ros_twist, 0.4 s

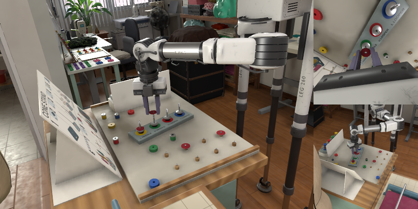R 690 -53 92, 0 -1 -100, -79 62 0, 28. Base. Camera 1040 666 501, -41 -80 -44, -86 50 -10

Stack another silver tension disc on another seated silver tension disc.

twist: {linear: {x: -0.002, y: 0.001, z: -0.026}, angular: {x: 0.00, y: 0.00, z: 0.00}}
gripper: {position: 0.001}
cmd_vel: {linear: {x: 0.000, y: 0.000}, angular: {z: 0.000}}
